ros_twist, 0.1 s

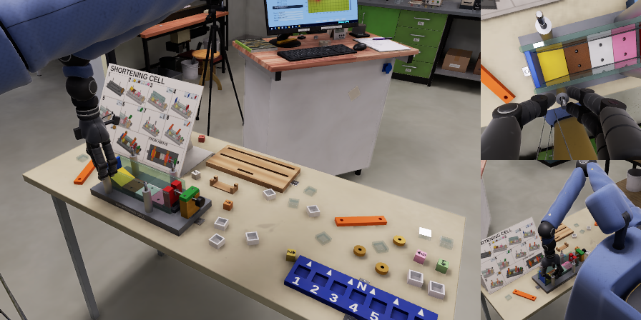R 512 -66 106, -1 -6 -100, -34 -94 6, 17, tips 0 -20 176, 15 19 178, -15 19 178. Base. Camera -103 -864 727, 75 40 -53, 48 -88 2

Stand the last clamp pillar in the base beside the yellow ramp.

twist: {linear: {x: 0.002, y: -0.002, z: 0.040}, angular: {x: 0.00, y: 0.00, z: 0.00}}
gripper: {position: 0.020}
thumb: {thumb_x: 0.000, thumb_y: 0.000, thumb_z: 0.000}
index: {index_x: 0.000, index_y: 0.000, index_z: 0.000}
middle: {middle_x: 0.000, middle_y: 0.000, middle_z: 0.000}
cmd_vel: {linear: {x: 0.000, y: 0.000}, angular: {z: 0.00}}
